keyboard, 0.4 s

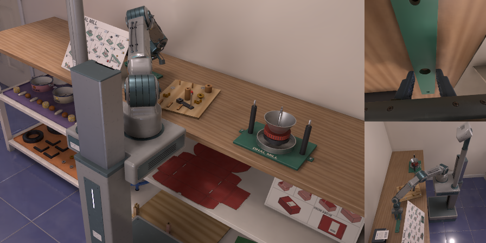R -183 904 1971, -42 85 33, -62 0 -78, 40. Base. Camera 929, 2 53 85, 100 -4 0

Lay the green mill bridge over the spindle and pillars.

> d48 r33 s50 x10
